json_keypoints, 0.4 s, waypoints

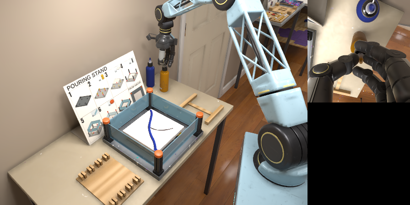R 632 -567 186, 0 -1 -100, -4 -100 1, 5, tips 0 -11 174, 30 0 174, 0 18 178, -30 -3 174. Base. Camera 251 622 897, 27 -73 -62, -94 -35 0
{"arm": {"points": [631.9, -566.0, 305.8, 632.3, -554.4, 185.7, 631.4, -579.7, 185.9], "thumb": [0.0, -10.8, 173.9], "index": [30.3, 0.1, 174.0], "middle": [0.0, 17.8, 178.5], "ring": [-30.3, -2.5, 173.7]}, "base": [0.0, 0.0, 0.000]}

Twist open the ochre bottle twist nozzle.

{"arm": {"points": [628.1, -568.4, 299.3, 621.1, -561.2, 179.3, 634.8, -575.8, 179.3], "thumb": [0.0, 0.8, 168.7], "index": [30.3, 0.0, 174.0], "middle": [0.0, -0.2, 171.5], "ring": [-30.3, -2.0, 173.5]}, "base": [0.2, 0.0, 0.000]}
